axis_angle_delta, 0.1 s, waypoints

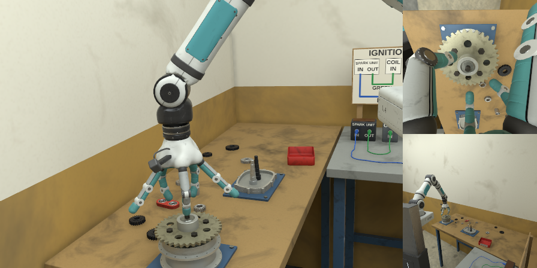R 615 23 161, 0 0 -100, 30 -95 0, 78, tips 0 -47 147, 112 -36 130, 28 38 147, -28 38 147, -112 -36 130. Camera 449 840 540, 13 -95 -27, -99 -12 -8

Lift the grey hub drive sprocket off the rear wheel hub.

position: -0.5 -0.2 -3.7; rotation: 0.58 -0.67 -0.46 0.7; gripper: 5.2; thumb: 0.0 1.5 0.0; index: 0.1 -0.1 -0.1; middle: -0.9 -1.2 0.0; ring: 0.9 -1.2 0.0; little: -0.1 -0.1 -0.1
